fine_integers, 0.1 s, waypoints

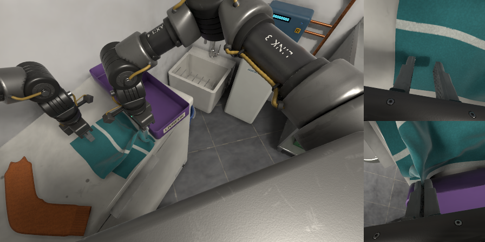R 472 -2 932, 0 0 -100, 90 43 0, 2. L 544 207 880, 0 -1 -100, -87 -49 1, 30. Base. Camera 116 -24 1488, 51 -18 -84, -34 -94 0
47204,-236,93156,-16716,-26591,-40,238,54387,20658,88037,27009,-15877,40,3042,0,0,0

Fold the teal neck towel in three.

47595,66,93037,-16722,-26630,-86,0,54403,20672,87299,27016,-15930,-12,3042,6,0,4
